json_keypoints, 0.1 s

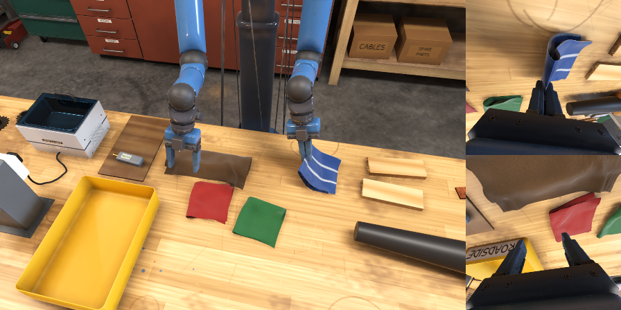R 609 -147 995, 34 -4 -94, 10 99 -1, 70. L 511 225 974, 36 22 -91, 9 96 27, 7. Camera 1181 131 1799, -61 -13 -78, -16 99 -4
{"right": {"points": [567.8, -141.5, 1107.9, 604.2, -191.8, 995.7, 613.3, -101.9, 994.7]}, "left": {"points": [467.7, 198.6, 1082.5, 512.2, 238.2, 977.4, 509.9, 212.0, 970.1]}}

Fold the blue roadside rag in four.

{"right": {"points": [568.2, -141.4, 1107.8, 604.6, -191.7, 995.5, 613.6, -101.8, 994.6]}, "left": {"points": [466.5, 177.2, 1069.0, 511.0, 220.6, 965.5, 508.7, 194.5, 957.2]}}
